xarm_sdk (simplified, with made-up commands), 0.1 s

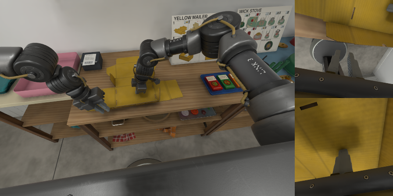R 556 -11 17, 13 22 -97, -99 -4 -14, 0. L 411 148 94, -5 -35 -94, 4 -94 34, 19. Base. Head -8 55. Camera 118 -10 569, 57 -8 -82, -14 -99 0
right.set_servo_cartesian([555.9, -11.1, 16.5, -171.6, 12.1, -86.0])
right.set_gripper_position(0)
left.set_servo_cartesian([411.4, 148.2, 94.0, 159.8, 3.5, 1.1])
left.set_gripper_position(150)
base.move(0.0, 0.0, 0.0)
head.move(-8.1, 55.0)

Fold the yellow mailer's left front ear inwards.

right.set_servo_cartesian([556.0, -11.9, 5.5, -172.1, 12.1, -86.0])
left.set_servo_cartesian([413.1, 148.2, 93.2, 159.8, 3.7, 1.0])
